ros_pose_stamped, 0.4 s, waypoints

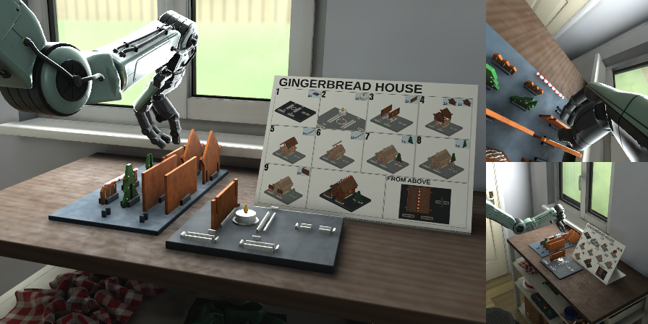R 785 -34 113, 34 -26 -91, 20 96 -19, 16, tips 19 39 148, 31 74 150, 8 73 150, -13 48 79. Base. Camera -195 -501 351, 93 27 -26, 28 -96 2
pose: {position: {x: 0.7854, y: -0.0343, z: 0.1133}, orientation: {x: 0.083, y: 0.972, z: -0.116, w: 0.184}}
gripper: {position: 0.0158}
thumb: {thumb_x: 0.0191, thumb_y: 0.0385, thumb_z: 0.1482}
index: {index_x: 0.0306, index_y: 0.0735, index_z: 0.1502}
middle: {middle_x: 0.0076, middle_y: 0.0734, middle_z: 0.1497}
ring: {ring_x: -0.0133, ring_y: 0.0483, ring_z: 0.0794}
base: {forward: 0.0000, left: 0.0000, turn_left: 0.000}

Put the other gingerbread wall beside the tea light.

pose: {position: {x: 0.8004, y: -0.0215, z: 0.1033}, orientation: {x: 0.008, y: 0.981, z: -0.084, w: 0.175}}
gripper: {position: 0.0155}
thumb: {thumb_x: 0.0191, thumb_y: 0.0383, thumb_z: 0.1482}
index: {index_x: 0.0305, index_y: 0.0730, index_z: 0.1502}
middle: {middle_x: 0.0076, middle_y: 0.0729, middle_z: 0.1496}
ring: {ring_x: -0.0133, ring_y: 0.0482, ring_z: 0.0794}
base: {forward: 0.0005, left: 0.0000, turn_left: 0.001}
